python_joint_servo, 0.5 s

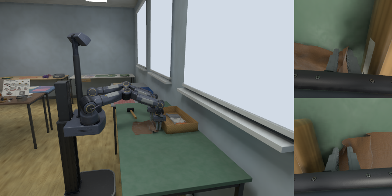R joints -24 91 -81 48 -116 -79 70, 638 -168 33, -8 0 -100, -100 -1 8, 18. L joints 2 81 36 42 -56 78 -60, 636 78 33, -9 0 -100, 100 1 -9, 18. Torso joints 594. Base. Camera 260 -1587 688, 19 95 -25, 98 -19 0
right.servo_j([-0.426, 1.589, -1.414, 0.837, -2.017, -1.384, 1.225])
right.gripper.move(0.018)
left.servo_j([0.033, 1.410, 0.624, 0.741, -0.981, 1.369, -1.040])
left.gripper.move(0.018)
torso.move(0.594)
base.move(0.000, 0.000, 0.000)

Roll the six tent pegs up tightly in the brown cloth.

right.servo_j([-0.437, 1.565, -1.423, 0.841, -2.028, -1.408, 1.225])
left.servo_j([0.027, 1.383, 0.627, 0.748, -0.969, 1.390, -1.039])
